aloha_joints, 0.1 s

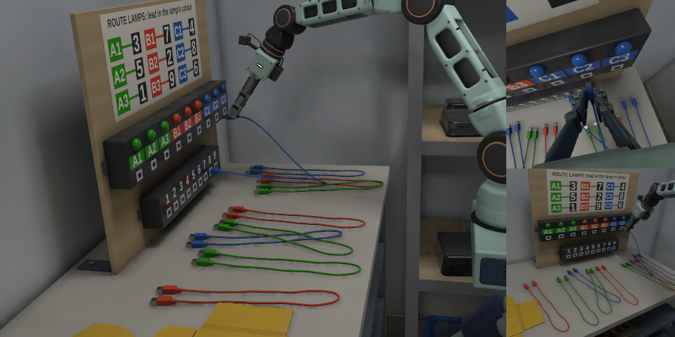R joints 34 30 17 72 7 47 -28, 704 -209 218, 58 3 -81, 5 -100 1, 14. Torso joints 256. Base. Camera 145 1249 570, 32 -89 -32, -95 -31 -7
[0.594, 0.521, 0.303, 1.256, 0.123, 0.813, -0.489, 0.10, 0.256, 0.000, 0.000, 0.000]

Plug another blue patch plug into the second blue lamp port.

[0.586, 0.527, 0.300, 1.248, 0.120, 0.807, -0.482, 0.00, 0.256, 0.000, 0.000, 0.000]
